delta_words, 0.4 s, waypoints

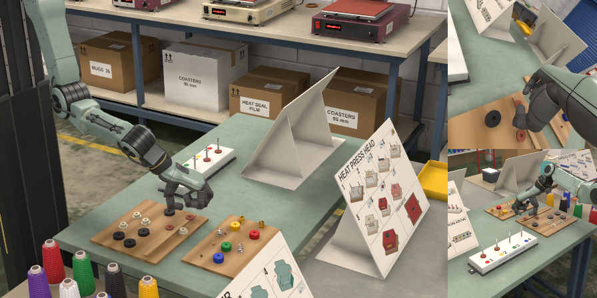R -113 948 1575, 0 100 1, 100 0 9, 17, tips 22 31 129, 23 82 131, 8 53 90, -14 49 80. Base. Camera 988, -1 43 90, 100 2 0

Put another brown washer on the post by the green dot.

R down 26 tipaway 0 close 1t500499500i500500500m500500500r500500500 B500500500
